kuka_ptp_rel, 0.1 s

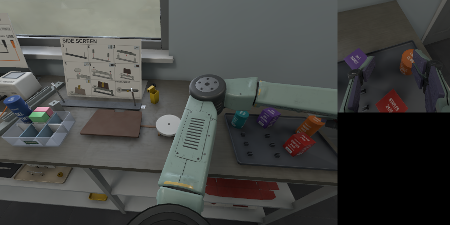R joints 12 99 80 102 127 97 -85, 614 -515 145, 68 -29 -67, -40 -92 -1, 69. Torso joints 555. Base. Head 0 44. Camera 238 0 509, 72 0 -69, 0 -100 0

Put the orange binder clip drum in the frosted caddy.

PTP_REL {A1 1.56, A2 0.09, A3 0.34, A4 -1.97, A5 0.18, A6 -0.36, A7 0.27}
